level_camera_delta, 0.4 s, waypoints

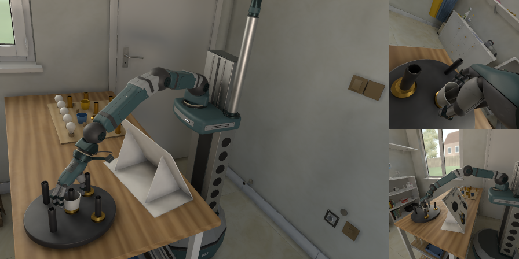R -324 713 790, 0 100 0, -54 0 -84, 71, tips 15 4 124, 21 90 125, 4 90 126. Base. Camera 796, 6 44 89, 99 -14 0

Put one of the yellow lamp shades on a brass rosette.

R494448515500502500499t500500500i500501500m500500500 B500500500
